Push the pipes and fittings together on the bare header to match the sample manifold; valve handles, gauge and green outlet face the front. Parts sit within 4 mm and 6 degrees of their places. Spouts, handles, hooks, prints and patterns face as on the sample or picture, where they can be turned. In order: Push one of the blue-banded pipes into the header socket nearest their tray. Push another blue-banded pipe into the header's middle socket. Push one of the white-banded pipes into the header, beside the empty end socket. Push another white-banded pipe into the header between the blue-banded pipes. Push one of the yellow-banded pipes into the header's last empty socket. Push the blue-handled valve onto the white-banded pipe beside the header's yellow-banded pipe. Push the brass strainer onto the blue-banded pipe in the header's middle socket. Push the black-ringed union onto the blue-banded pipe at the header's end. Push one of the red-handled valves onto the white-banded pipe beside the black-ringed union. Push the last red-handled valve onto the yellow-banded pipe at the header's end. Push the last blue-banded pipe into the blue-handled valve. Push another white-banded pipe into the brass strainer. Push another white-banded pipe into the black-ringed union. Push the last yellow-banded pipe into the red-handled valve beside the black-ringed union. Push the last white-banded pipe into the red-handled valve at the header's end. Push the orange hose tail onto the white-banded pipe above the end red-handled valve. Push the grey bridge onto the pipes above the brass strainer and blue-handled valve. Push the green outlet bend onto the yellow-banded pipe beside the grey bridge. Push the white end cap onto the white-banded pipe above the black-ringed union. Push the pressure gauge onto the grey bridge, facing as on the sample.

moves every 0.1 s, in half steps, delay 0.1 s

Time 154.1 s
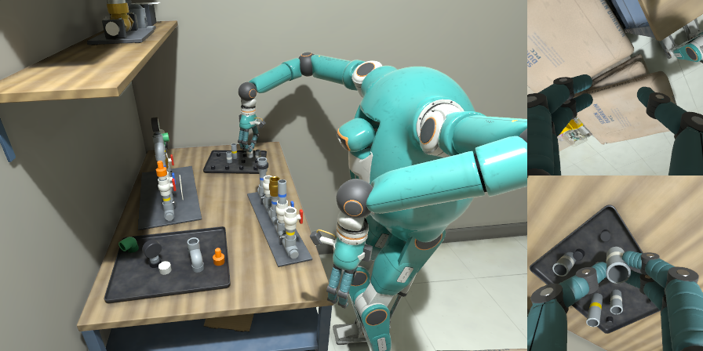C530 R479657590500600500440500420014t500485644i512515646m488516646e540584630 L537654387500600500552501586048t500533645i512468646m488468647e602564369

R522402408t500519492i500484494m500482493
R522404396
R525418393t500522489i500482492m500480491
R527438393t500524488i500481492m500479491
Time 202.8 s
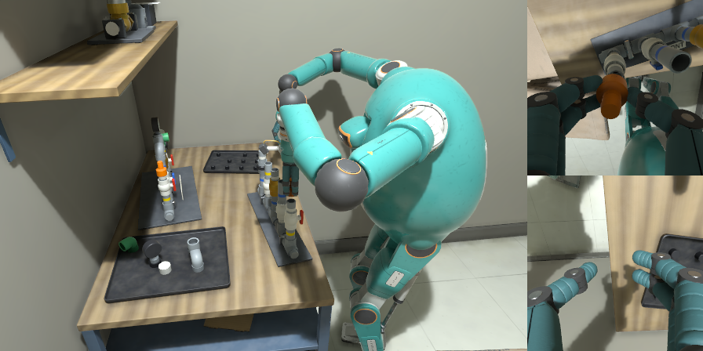C530 R517654586500600500400500491037t500472645i512526646m488526647e572585635 L512631457500600500512500599023t500519644i512479646m488480646e528587385

L500510502498500502500
L501520504495500503500t500473487i500525490
L501524506495500503500
L501524504495500503500
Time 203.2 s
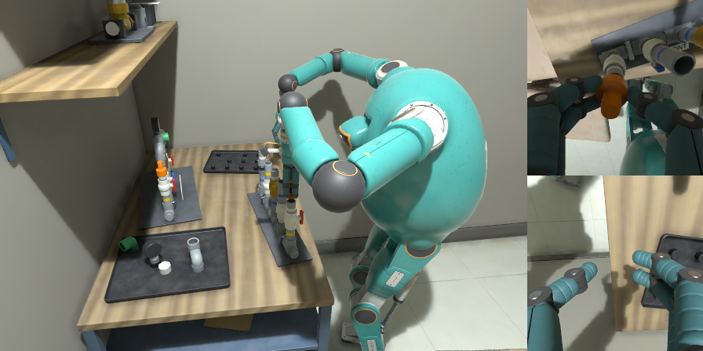C530 R517654586500600500400500491037t500472645i512526646m488526647e572585635 L512634457499600498512502599023t500519644i512479646m488480646e527589387

L502520502
L500516500
L500514500
L500514500
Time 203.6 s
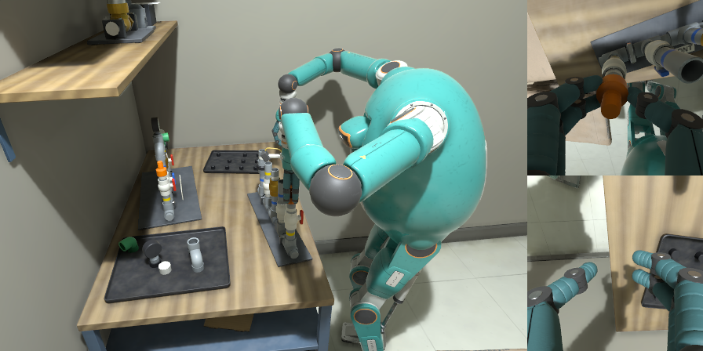C530 R517654586500600500400500491037t500472645i512526646m488526647e572585635 L512638457497600497512504599022t500519644i512479646m488480646e527591387

L500518500
L498522500
L500522498
L500522498
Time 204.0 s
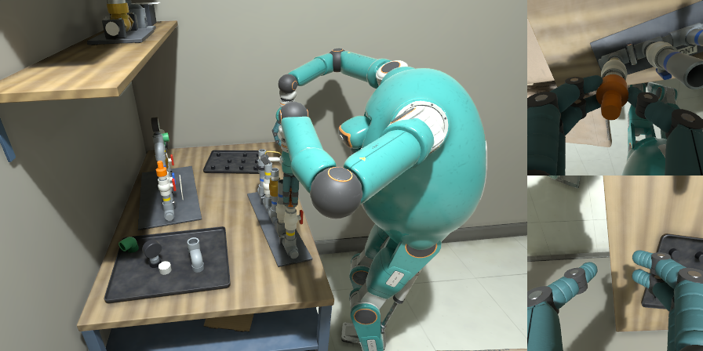C530 R517654586500600500400500491037t500472645i512526646m488526647e572585635 L512641457497600497512504599022t500519644i512479646m488480645e527592387

hold
L502512500
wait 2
L500508500t500479491i500519493m500518493
L500504500t500493497i500507498m500507498
Lt500501500i500499500m500499500
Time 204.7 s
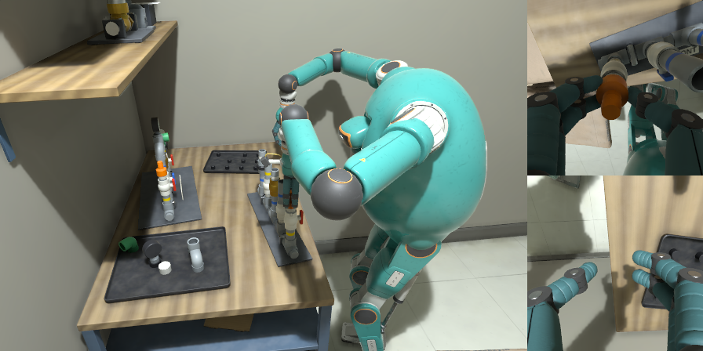C530 R517654586500600500400500491037t500472645i512526646m488526647e572585635 L512641457497600497512504599023t500519644i512479646m488480645e527593387

L500502500t500502500i500498500m500498500
Lt500502500i500497500m500497500
L500500500t500503500i500496500m500496500
L498488500t500510501i500491501m500491501
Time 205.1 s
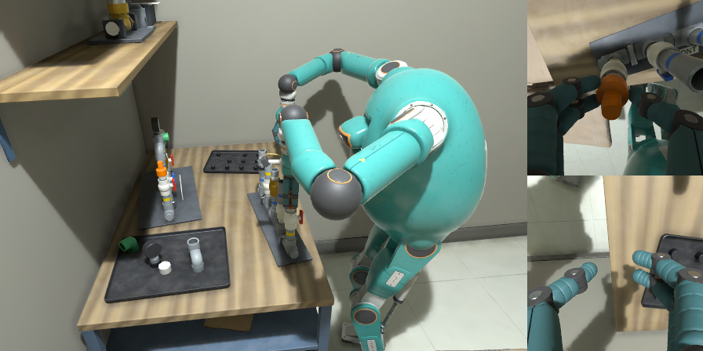C530 R517654586500600500400500491037t500472645i512526646m488526647e572585635 L512641457498600497512504599031t500524644i512475646m488475646e527593387

L492476498
L472472498500496500500t500507501
L447474497500490500500i500498500
L420484494500486500500t500502501
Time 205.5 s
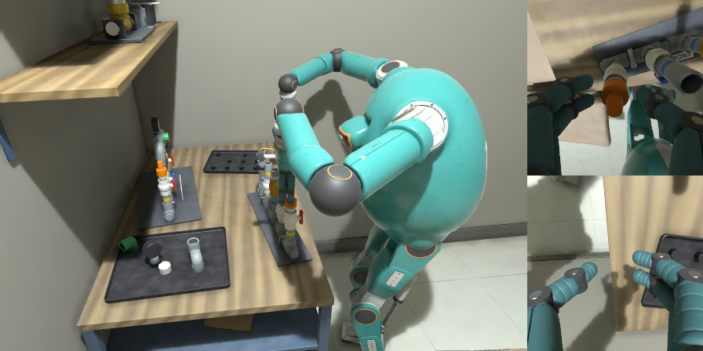C530 R517654586500600500400500491037t500472645i512526646m488526647e572585635 L503635457498600497507503600046t500532645i512468647m488469647e526591388

L400496492502484498500m500499500
L390506490502482498500t500501500
L388516489502480500500
L388536489502480502500
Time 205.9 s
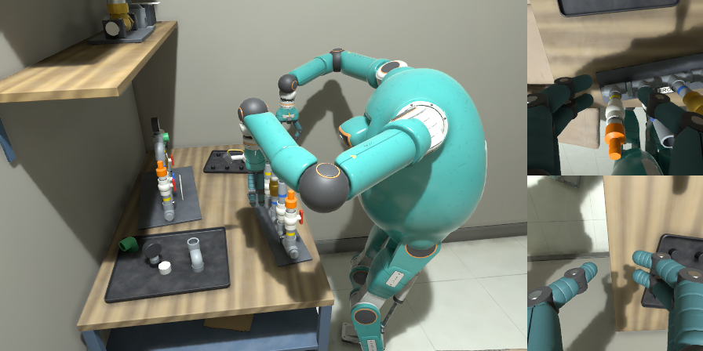C530 R517654586500600500400500491037t500472645i512526646m488526647e572585635 L482637455500600498495502600048t500533645i512468647m488468647e521593394

L386556491500482502500
L384576490500482500500
L386588489502480502500
L394586490502482502500
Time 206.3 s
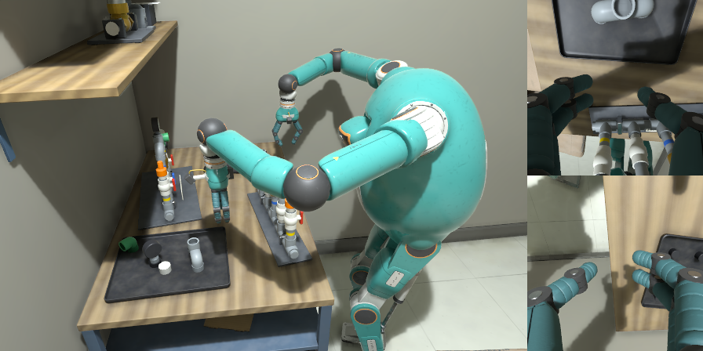C530 R517654586500600500400500491037t500472645i512526646m488526647e572585635 L455654452501600499478501598048t500533645i512468647m488468647e514600405

L407574493502484502500
L432556494499488504500
L458536495499492504500
L480516498
